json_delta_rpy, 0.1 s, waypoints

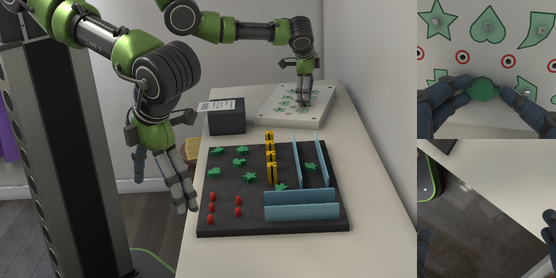R 666 -123 214, 0 0 -100, 100 0 0, 126, tips 0 -75 146, 12 74 147, -12 74 147. L 302 653 48, 2 -4 -100, -48 88 -4, 32, tips 0 24 144, 12 -25 147, -12 -25 147. Base. Camera 1334 -499 656, -73 53 -42, 63 77 -11

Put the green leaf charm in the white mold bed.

{"right": {"position": {"x": -0.7, "y": -0.9, "z": 0.1}, "rotation": {"roll": 0.1, "pitch": -0.1, "yaw": 0.0}}, "left": {"position": {"x": 7.8, "y": -6.3, "z": 20.0}, "rotation": {"roll": 0.9, "pitch": 0.1, "yaw": 0.2}, "grip": 0.27, "thumb": {"thumb_x": 0.0, "thumb_y": 0.9, "thumb_z": 0.0}, "index": {"index_x": 0.0, "index_y": -0.5, "index_z": 0.0}, "middle": {"middle_x": 0.0, "middle_y": -0.5, "middle_z": 0.0}}, "base": {"forward": 0.1, "left": -0.2, "turn_left": 0.0}}
